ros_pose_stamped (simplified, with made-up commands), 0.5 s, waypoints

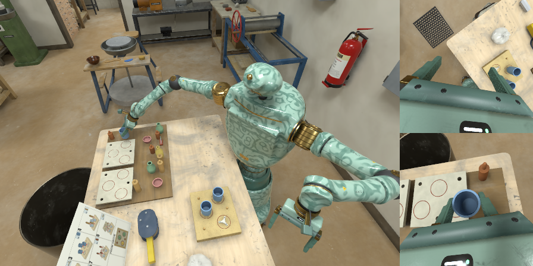R 510 -721 854, 58 -33 -75, -50 -87 0, 55. L 481 376 1085, 35 3 -94, 10 -100 0, 110. Base. Camera 844 343 1828, -49 -50 -72, -69 72 -3
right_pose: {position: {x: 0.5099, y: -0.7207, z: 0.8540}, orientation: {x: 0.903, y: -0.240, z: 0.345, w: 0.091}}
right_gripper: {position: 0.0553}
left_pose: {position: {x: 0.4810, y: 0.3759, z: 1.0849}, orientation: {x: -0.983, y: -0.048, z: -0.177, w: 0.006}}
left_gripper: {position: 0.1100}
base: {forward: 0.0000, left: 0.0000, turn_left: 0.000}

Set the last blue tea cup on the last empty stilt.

right_pose: {position: {x: 0.5375, y: -0.5252, z: 0.8988}, orientation: {x: 0.921, y: -0.162, z: 0.351, w: 0.057}}
right_gripper: {position: 0.0485}
left_pose: {position: {x: 0.4812, y: 0.3760, z: 1.0848}, orientation: {x: -0.983, y: -0.048, z: -0.177, w: 0.006}}
base: {forward: 0.0001, left: 0.0000, turn_left: 0.000}
